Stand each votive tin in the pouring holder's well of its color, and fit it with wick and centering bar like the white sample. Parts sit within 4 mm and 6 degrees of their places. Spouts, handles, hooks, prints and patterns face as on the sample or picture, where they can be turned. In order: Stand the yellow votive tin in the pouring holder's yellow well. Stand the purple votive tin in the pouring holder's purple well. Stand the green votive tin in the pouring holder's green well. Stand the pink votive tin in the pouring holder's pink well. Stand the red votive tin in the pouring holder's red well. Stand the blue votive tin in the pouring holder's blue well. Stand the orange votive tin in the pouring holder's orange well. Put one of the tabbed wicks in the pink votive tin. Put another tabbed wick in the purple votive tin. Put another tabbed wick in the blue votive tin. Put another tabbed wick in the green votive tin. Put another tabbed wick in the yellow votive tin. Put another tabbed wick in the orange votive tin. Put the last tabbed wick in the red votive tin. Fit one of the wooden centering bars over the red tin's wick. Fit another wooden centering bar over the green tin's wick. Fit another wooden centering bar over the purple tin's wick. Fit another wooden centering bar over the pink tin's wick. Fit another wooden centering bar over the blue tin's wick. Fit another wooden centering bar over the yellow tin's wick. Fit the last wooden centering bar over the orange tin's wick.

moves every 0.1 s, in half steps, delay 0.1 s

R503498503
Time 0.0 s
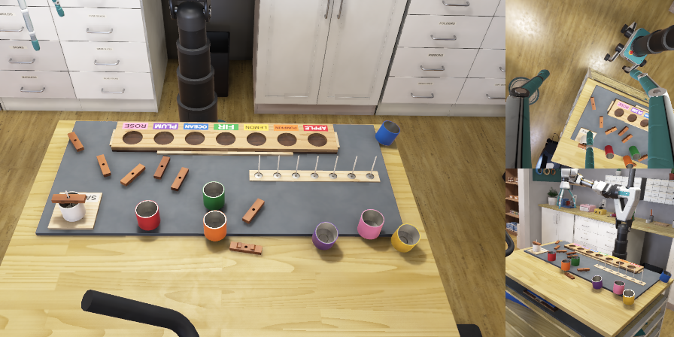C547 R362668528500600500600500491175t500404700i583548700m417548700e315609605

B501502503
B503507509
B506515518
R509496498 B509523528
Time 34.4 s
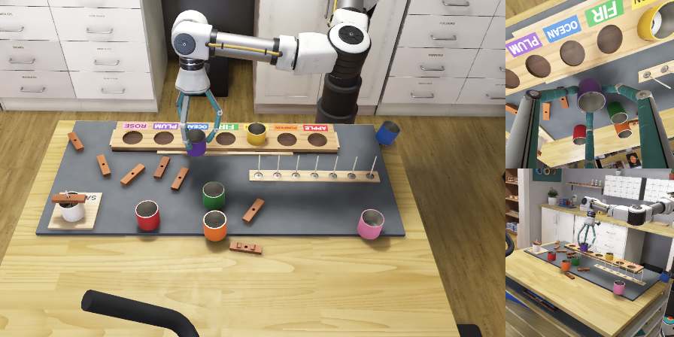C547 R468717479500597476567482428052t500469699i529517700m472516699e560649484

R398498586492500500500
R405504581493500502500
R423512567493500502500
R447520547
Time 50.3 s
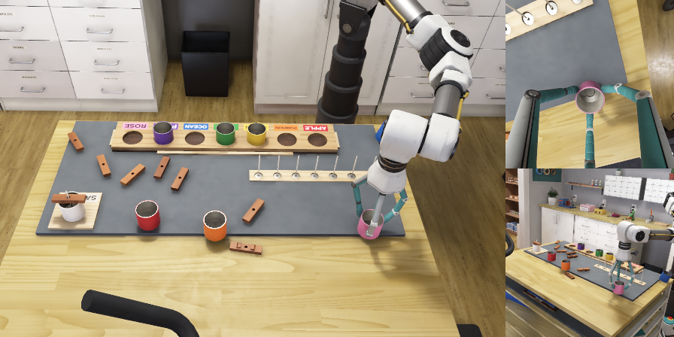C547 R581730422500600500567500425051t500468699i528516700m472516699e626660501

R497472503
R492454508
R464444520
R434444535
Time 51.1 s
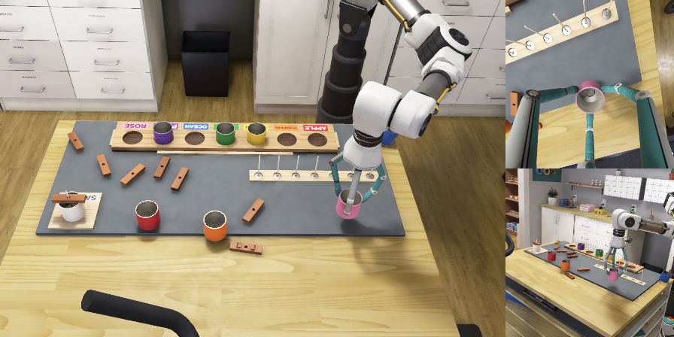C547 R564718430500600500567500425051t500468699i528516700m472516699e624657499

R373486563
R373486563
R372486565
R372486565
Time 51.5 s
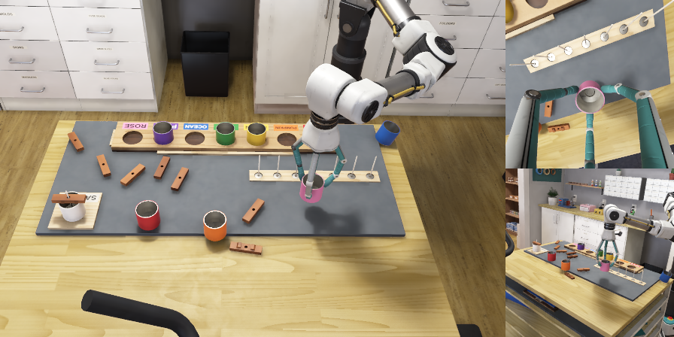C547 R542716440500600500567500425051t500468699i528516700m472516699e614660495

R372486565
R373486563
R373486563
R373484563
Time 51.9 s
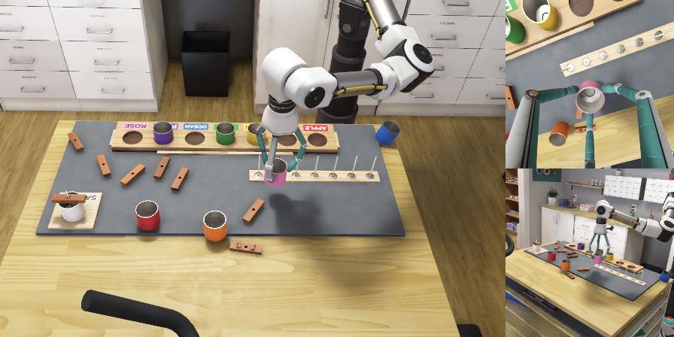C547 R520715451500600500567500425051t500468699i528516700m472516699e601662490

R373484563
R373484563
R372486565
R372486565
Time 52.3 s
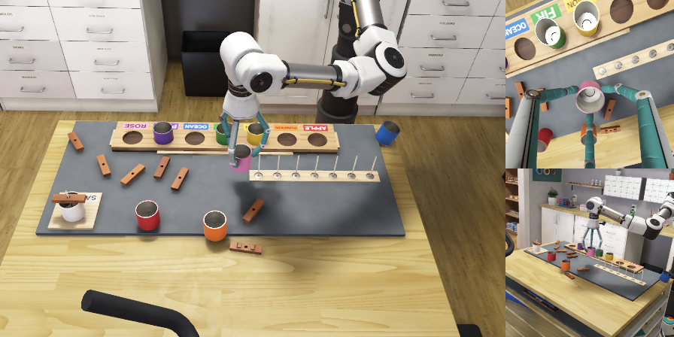C547 R498713461500600500567500425051t500468699i528516700m472516699e584663487

R372486565
R373486563
R375484563
R375484563
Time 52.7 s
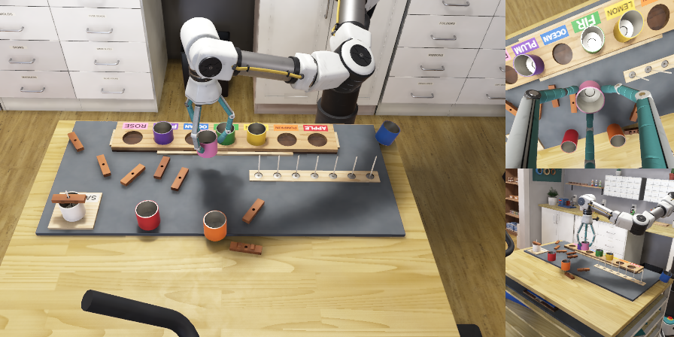C547 R476711471501600500567500425051t500468699i528516700m472516699e565661486

R375484563
R373486563
R373486563
R373488563
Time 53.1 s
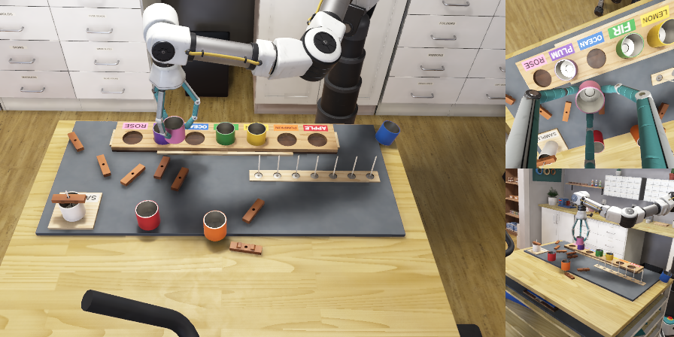C547 R454709482501600500567500425051t500468699i528516700m472516699e545655489

R375496563
R379508562
R396532552
R418552539
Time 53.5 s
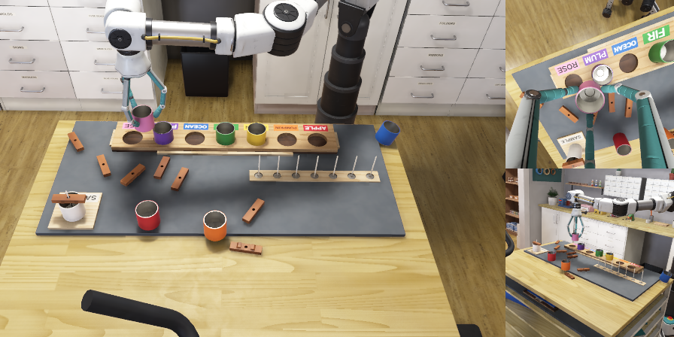C547 R432710493501600500566499425051t500468699i528516700m472516699e524643495

R451558523
R477550511
R495532505
hold
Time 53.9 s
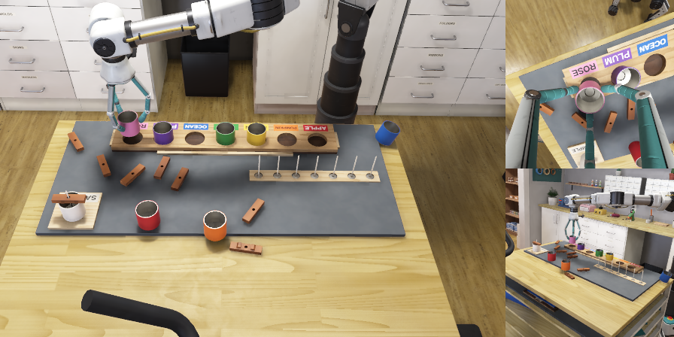C547 R423719496501600500567499426051t500468699i528516700m472516699e512632503

R508502502
hold
hold
hold
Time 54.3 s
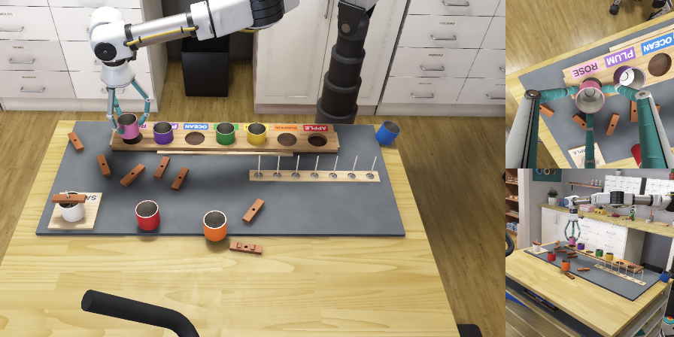C547 R422721496500600500567500425051t500468699i528516700m472516699e511631504

R511502505
R517512504
R519522505
R516526504
R512524503
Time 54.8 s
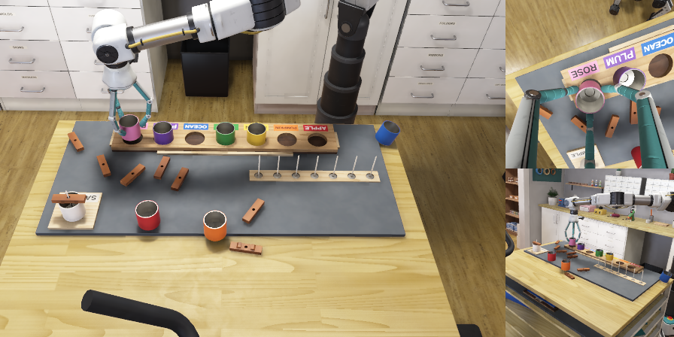C547 R423723497500600500567500426051t500468699i528516700m472516699e512632503

R508520502
R510514502
hold
hold
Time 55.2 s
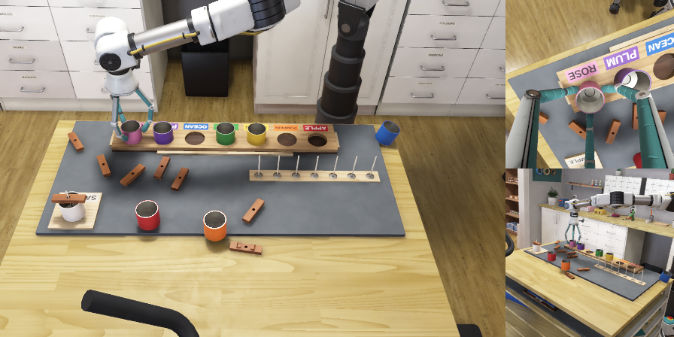C547 R424728496500600500567500425051t500468699i528516700m472516699e512632503

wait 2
Rt500502499i498499499m502499499
Rt500499500i500500501m501500500
Ri501500500m499500500
Rt500498500i501501500m498501500
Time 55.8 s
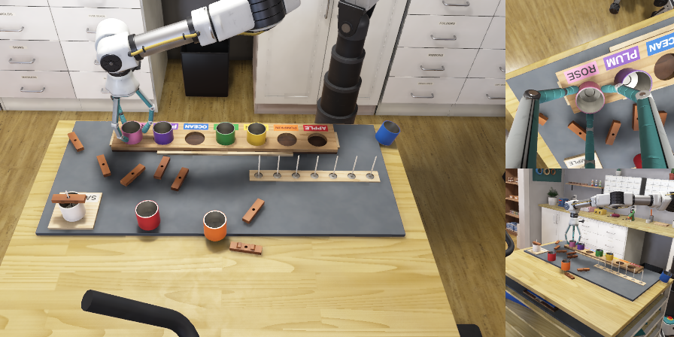C547 R424728497500600500567500425052t500468699i529517700m472516699e512633503

Rt500498500i502501500m498501500
Rt500497500i503502500m497502500
Rt500494500i505503500m495503500
hold
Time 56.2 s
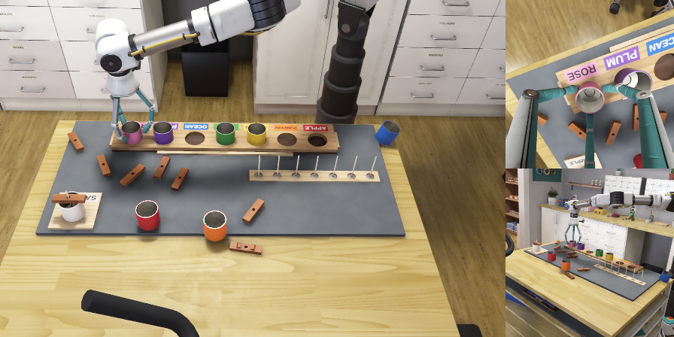C547 R424728497500600500567500425057t500465699i531518700m470518699e512633503

hold
hold
R508486502
R507466504
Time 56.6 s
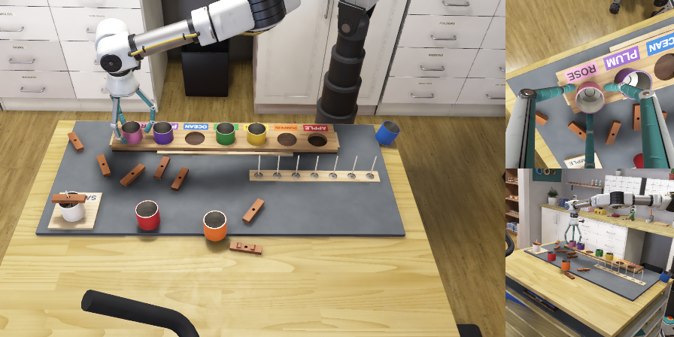C547 R424728497500600500567500425066t500460699i534520700m466520699e512633503

R507442504
R507420504
R510414502
R510418502
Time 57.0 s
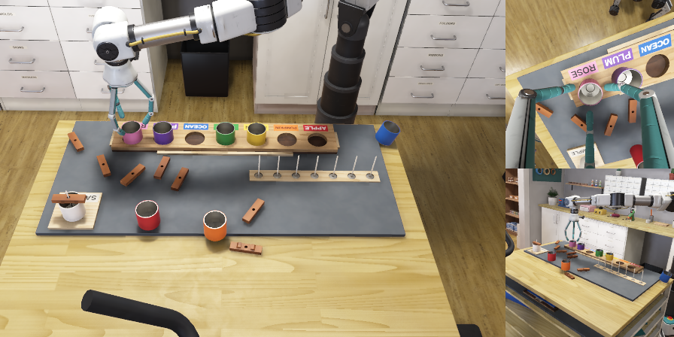C547 R424719497500600500567500425066t500460699i534520700m466520699e514633502

R508438502
R508464502
hold
hold
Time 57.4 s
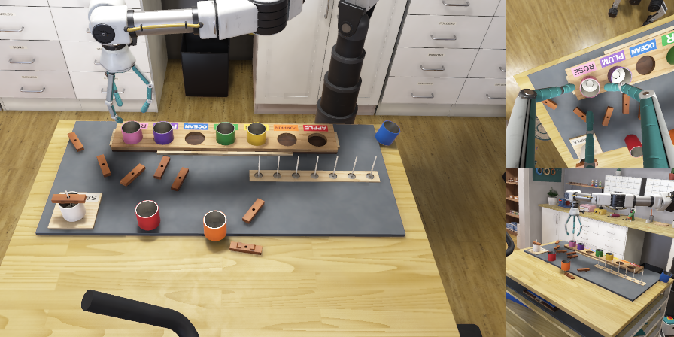C547 R424709497500600500567500425066t500460699i534520700m466520699e515633501

hold
hold
B495498503
B485494509
R503498503 B475489516
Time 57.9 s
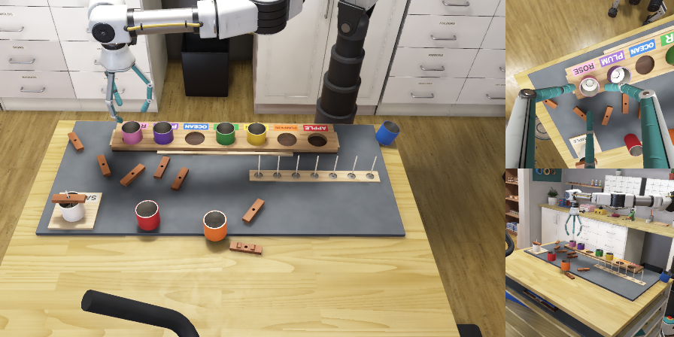C547 R424709496500600500567500426066t500460699i534520700m466520699e514633501

B466484522
B458480528
B451478532
B446476535
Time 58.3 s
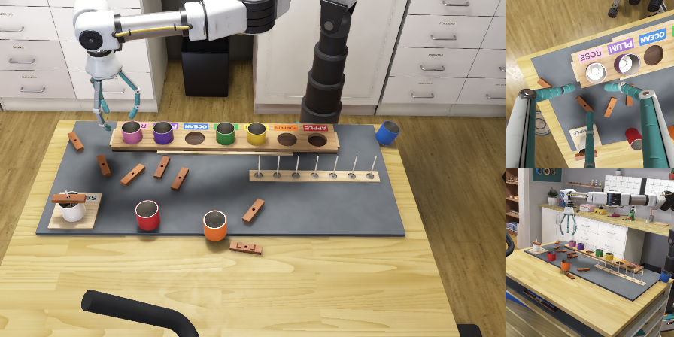C547 R416709486500600500572500431066t500460699i534520700m466520699e507633499

B442474538
B440473539
B441473539
B443474537
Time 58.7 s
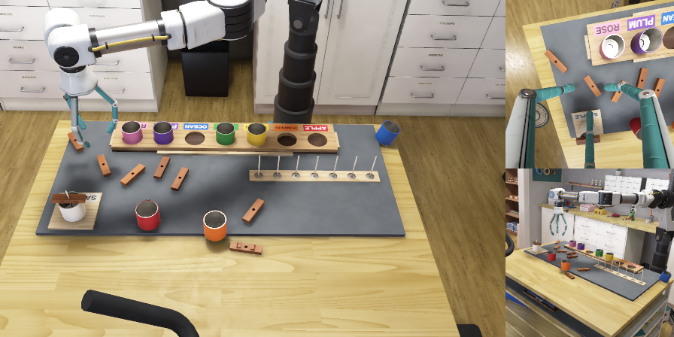C547 R405709470500600500580500440066t500460699i534520700m466520699e494633493

B446475535
B452478532
B459481527
B467485521
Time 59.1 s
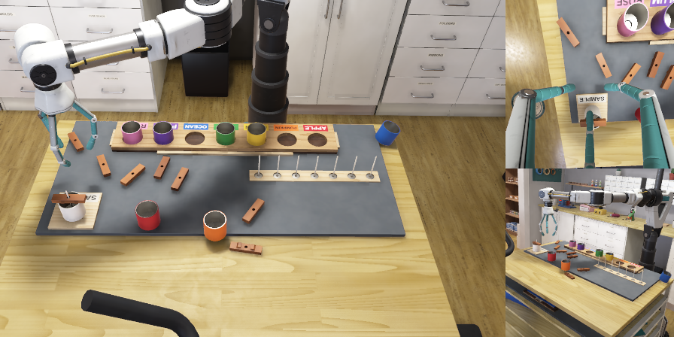C547 R397710455500600500586500449066t500460699i534520700m466520699e483633487

R509492506 B475490516
B486494510
hold
hold
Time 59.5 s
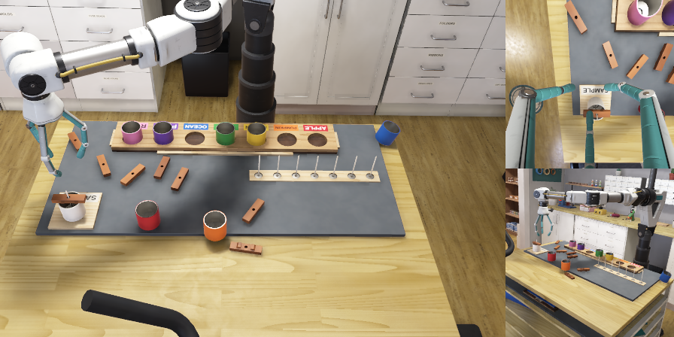C547 R394709448500600500588500452066t500460699i534520700m466520699e479634483

R510496509
R508496508
R507498506
hold
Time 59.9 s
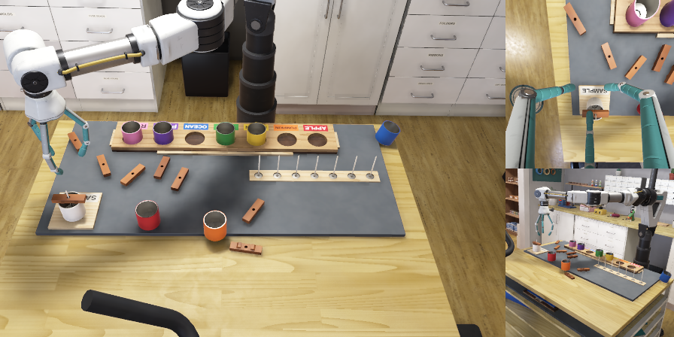C547 R395709449500600500588500452066t500460699i534520700m466520699e479634483

hold
R503498503
hold
hold
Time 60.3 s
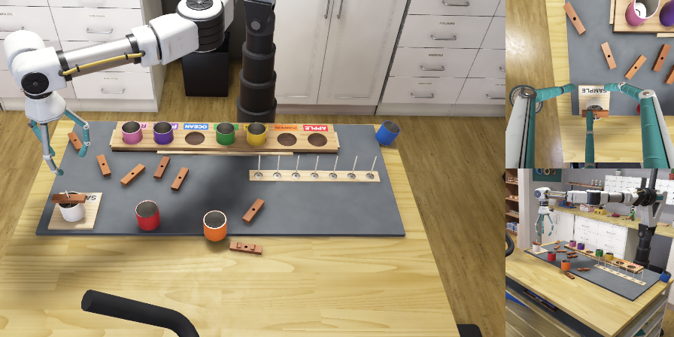C547 R395709449500600500588500452066t500460699i534520700m466520699e479634483

hold
R505494503
R505482503e491478502
R503466503e491460502
R503450505e491444502
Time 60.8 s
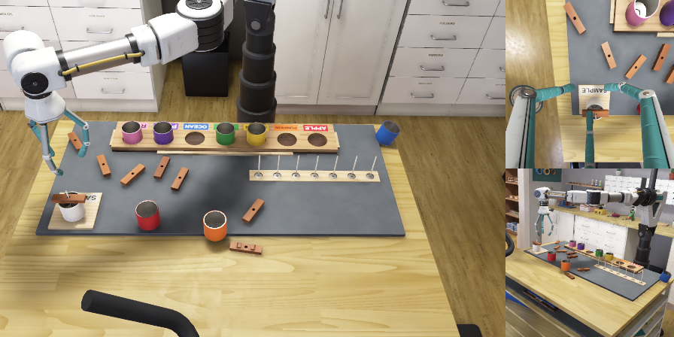C547 R395709448500600500588500452066t500460699i534520700m466520699e479633483

R505446505e491442502
R505452505e493450502
Re494466500
R505486503e491482504
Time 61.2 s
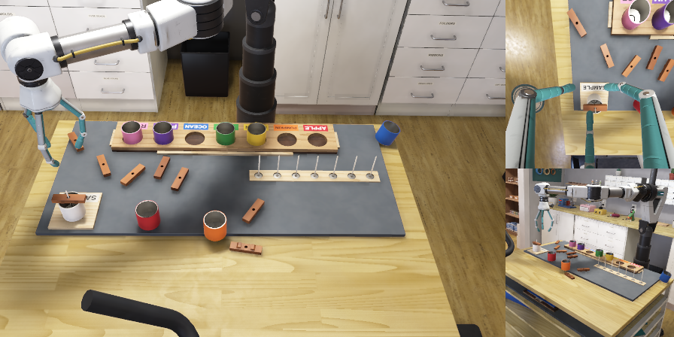C547 R394700448500600500588500452066t500460699i534520700m466520699e478625483

Re491492504
Re493492502
hold
hold
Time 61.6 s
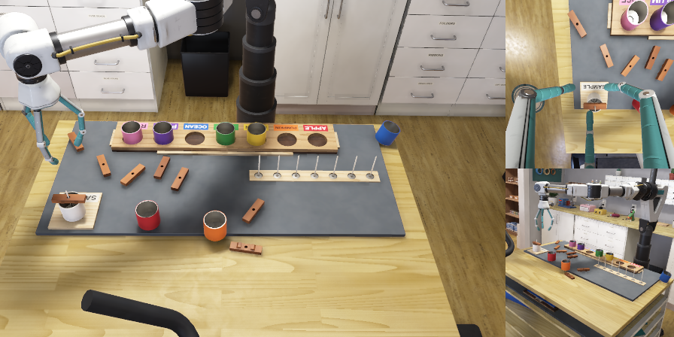C547 R394699448500600500588500452066t500460699i534520700m466520699e478623483

hold
R514498501t500499501i501501500m499501500
R533504494
R556512483t500499500
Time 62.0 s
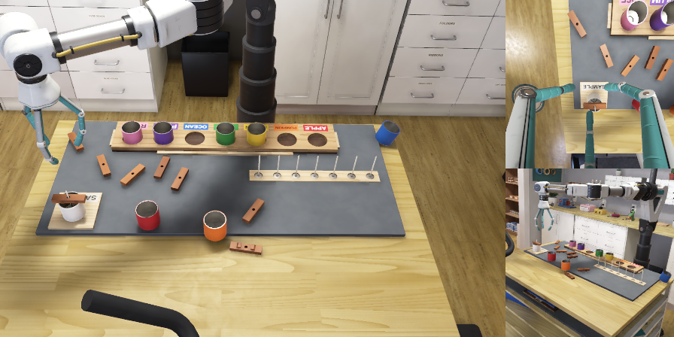C547 R395699448500600500588500452067t500460699i535520700m465520699e479623483

R582520471
R598526463
R610532457
R615532455
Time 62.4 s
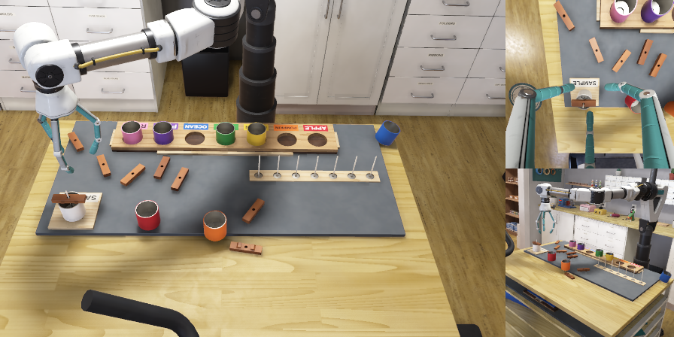C547 R406703443500600500588500452069t500459699i535521700m465521699e489631481

R615534455
R615534455
R613536454
R608538457
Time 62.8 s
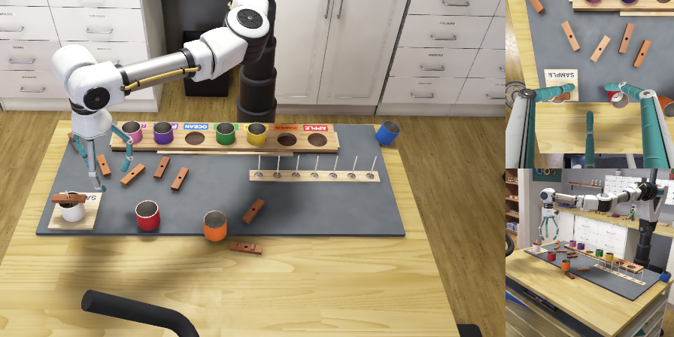C547 R425709435500600500588501452069t500459699i535521700m465521699e504639480

R596542462
R576542470
R550538480498500500500
R529528491
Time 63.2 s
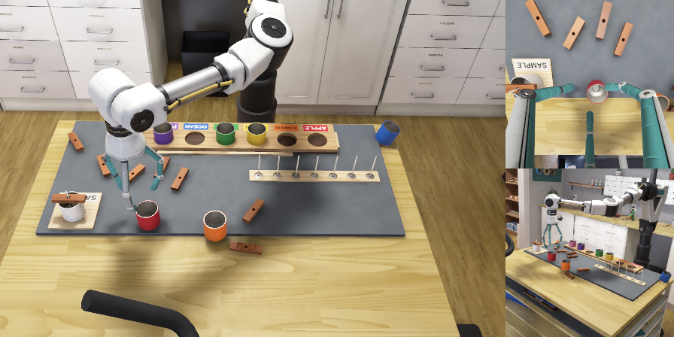C547 R442716428500600500588501452069t500459699i535521700m465521699e515644482

R513516497
hold
hold
hold
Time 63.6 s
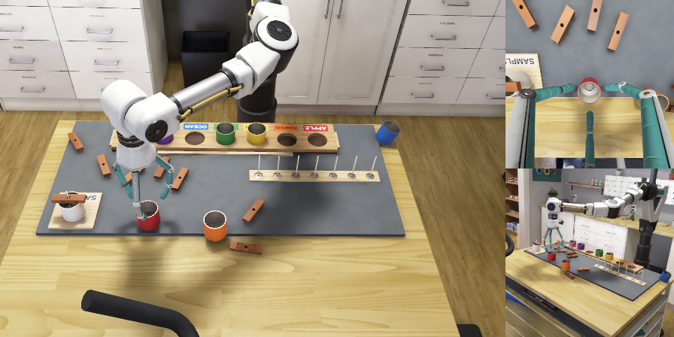C547 R446720426500600500588500452069t500459699i535521700m465521699e518646482

hold
R499508506
R497520505
R497532503
R498536501
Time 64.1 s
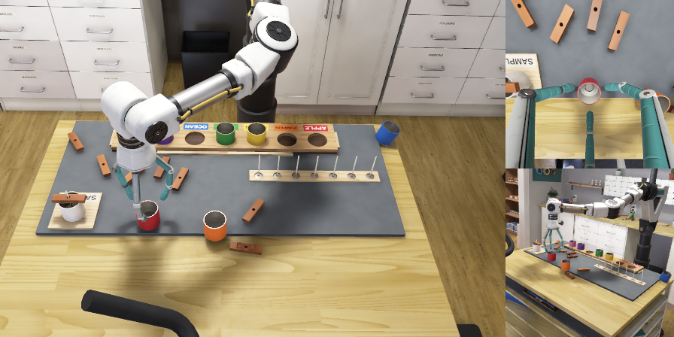C547 R446722426500600500588500452069t500459699i535521700m465521699e517646482

R500536502
R499532504t500502500i498498500m502499500
R499520504t500508500i493496500m507496500
Rt500512500i489494500m510494500
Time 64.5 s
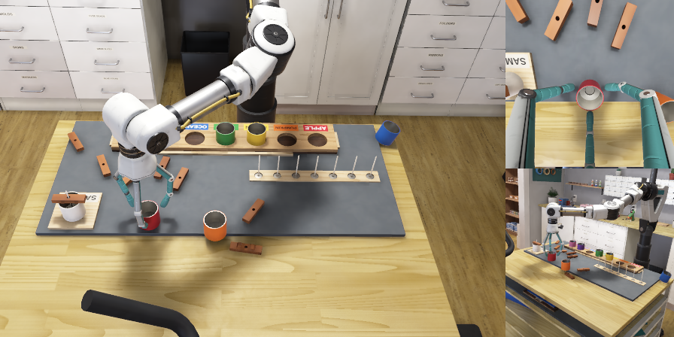C547 R445728426500600500588500452068t500459699i535520700m465521699e516648483

Rt500512500i489494500m510494500
Rt500501499i497498499m502499499
Rt500503499i495497498m505497498
hold
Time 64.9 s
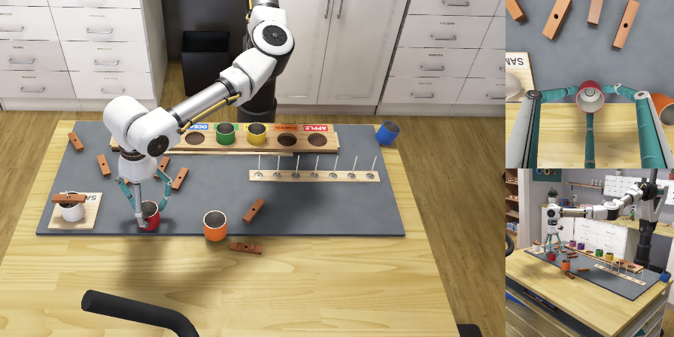C547 R446730426500600500588500452051t500468700i528516700m472517700e516649483

R499496504
R499490504
R501472504
R502452507
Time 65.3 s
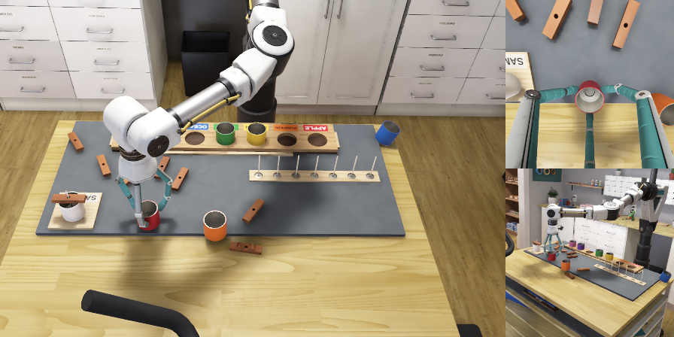C547 R445730426500600500588500452051t500468699i528516699m472516699e516649483

R520432517
R541418533
R572424551
R595438565
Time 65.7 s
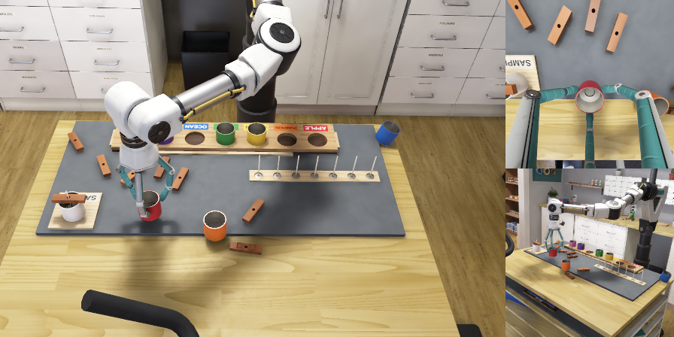C547 R448720428500600499588500452051t500468699i528516699m472516699e521647483

R611456575
R616470581
R618478581502500499500
R618480581
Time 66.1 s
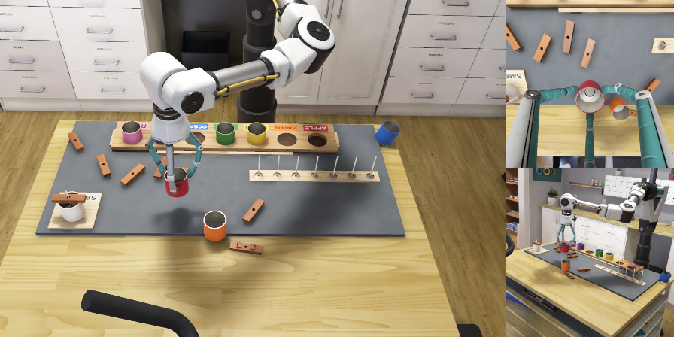C547 R466712439499600499588500452051t500468699i528516699m472516699e542649489

R618482581
R618482581
R617482583
R617482583
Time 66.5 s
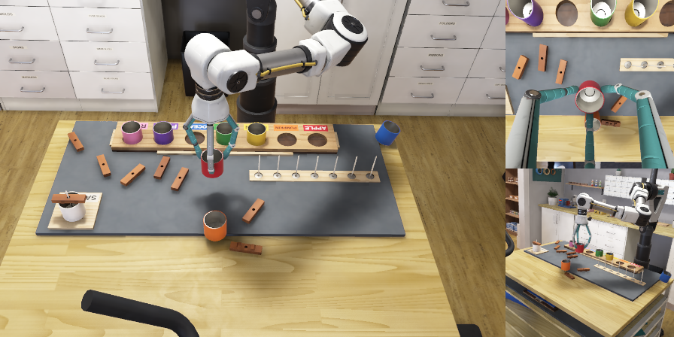C547 R486709453500600499588500452051t500468699i528516699m472516699e562651501

R618482581
R618482581
R618482581
R618482581
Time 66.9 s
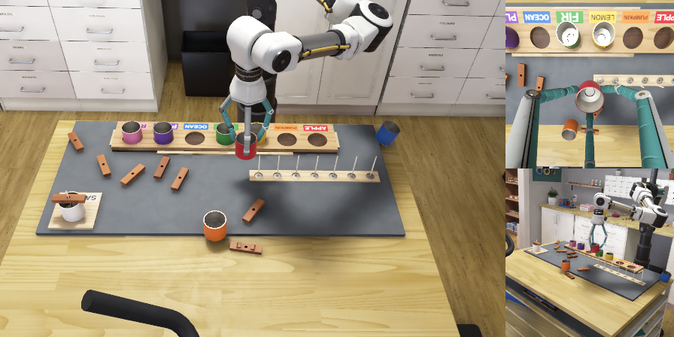C547 R507706466500600499588500452051t500468699i528516699m472516699e580651518

R616482581
R615484583
R618484581
R617488583
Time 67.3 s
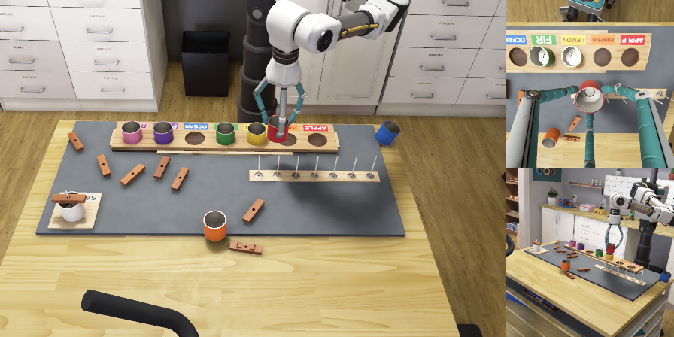C547 R527704480500600499588500452051t500468699i528516699m472516699e593649540

R614506580
R607530574
R588560561
R563582545
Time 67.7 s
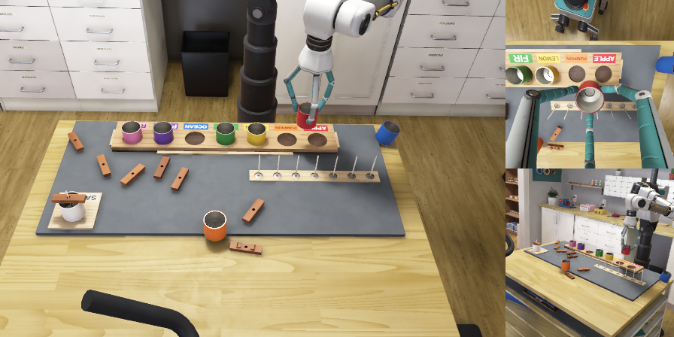C547 R547705494500600500588500452051t500468699i528516699m472516699e600648565

R534582527
R515568514
R505540505
hold
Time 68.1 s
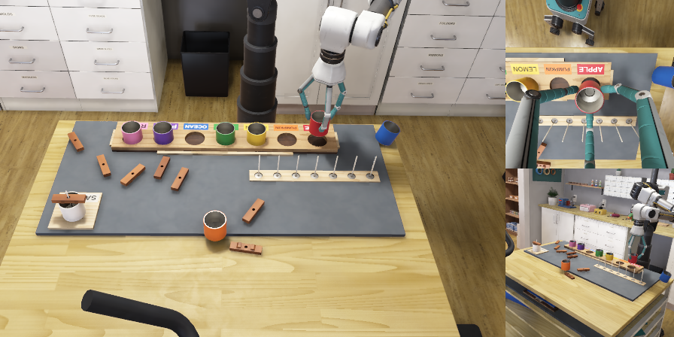C547 R556718499500600500588500452051t500468699i528516699m472516699e599653578

R500504502
hold
hold
hold
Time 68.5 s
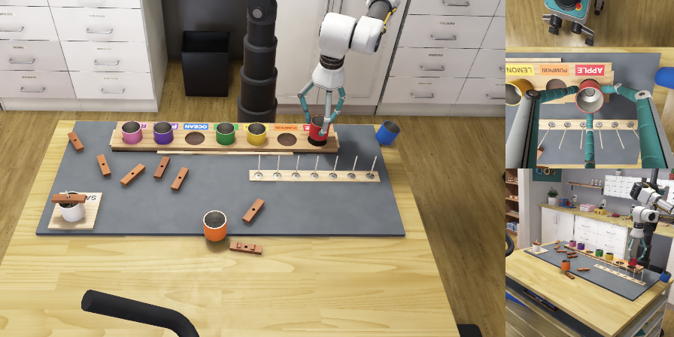C547 R556721499500600500588500452051t500468699i528516699m472516699e599654579

R497502503
R498514501
R498524501
R500528502
R500528502
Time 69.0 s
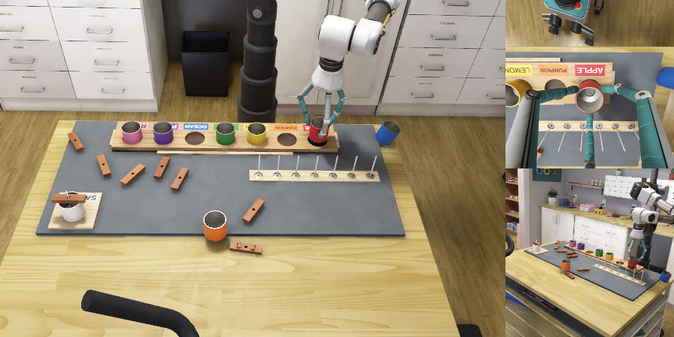C547 R556723499500600500588500452051t500468699i528516699m472516699e598655579

R500524502
R500518502
hold
hold
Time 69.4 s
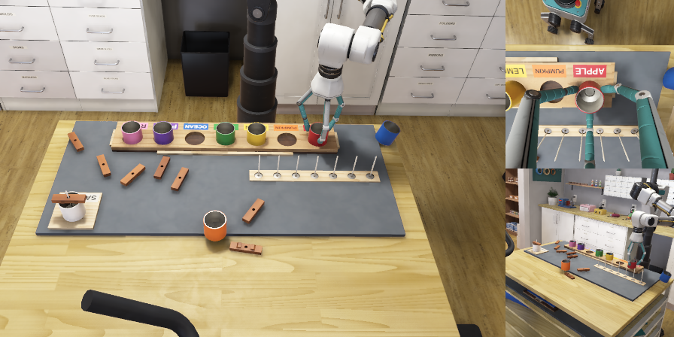C547 R556728499500600500588500452051t500468699i528516699m472516699e597658579

hold
R497498503t500502499i496498499m504498499
Rt500501500i498499500m502499500
Rt500499500i501500500m499500500
Rt500499500i501501500m499501500
Rt500498500i502501500m498501500
R500498502t500497500i502501500m498501500
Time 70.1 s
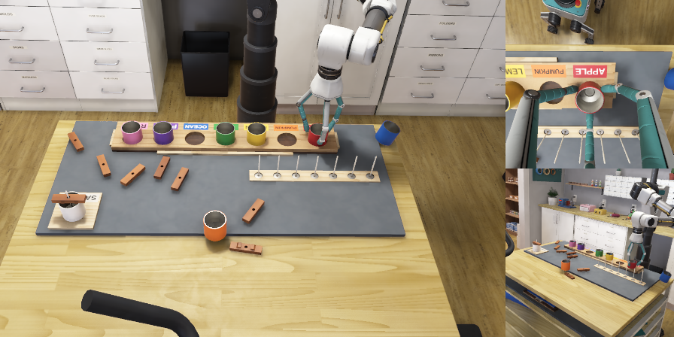C547 R556728499500600500588500452054t500467699i529517700m471517699e597658580

Rt500495500i505503500m496503500
Rt500494500i505503500m495503500
hold
hold
R500496502
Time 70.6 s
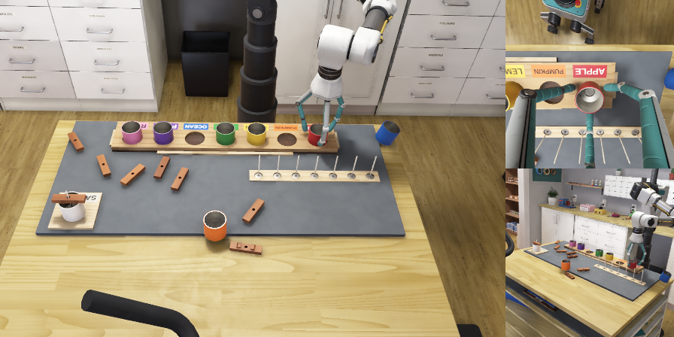C547 R556728499500600500588500452067t500460699i534520700m465520699e597658580

R500480502
R500462502
R497450503
R497450503
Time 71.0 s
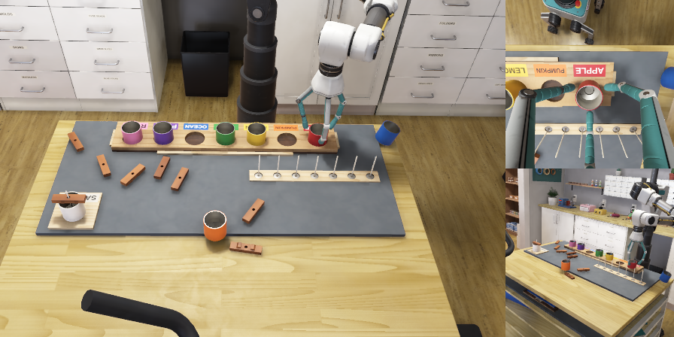C547 R556725499500600500588500452067t500460699i534520700m465520699e597657579

R499462504
hold
hold
R498496501
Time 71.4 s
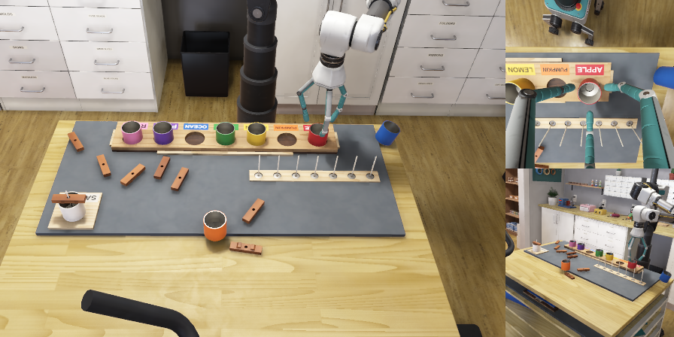C547 R556719499500600500588500452067t500460699i534520700m465520699e599654579

hold
hold
Re505488495
Re513460489
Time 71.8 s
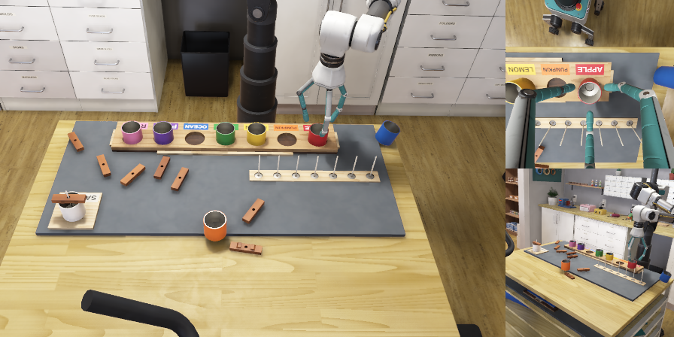C547 R556719499500600500588500452067t500460699i534520700m465520699e599654578

Re520434484
Re523420483
Re521414481
Re518412478
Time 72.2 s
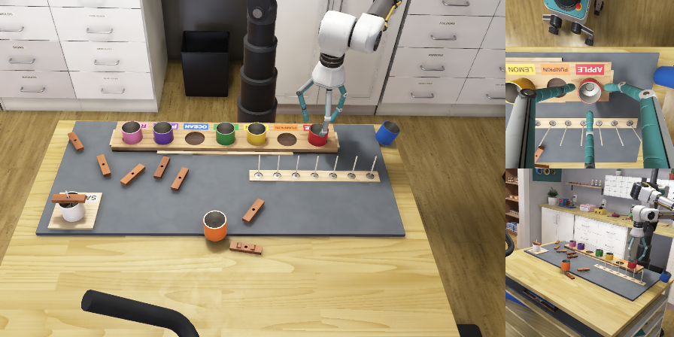C547 R556719499500600500588500452067t500460699i534520700m465520699e601645577

Re514414477
Re509436482
hold
hold
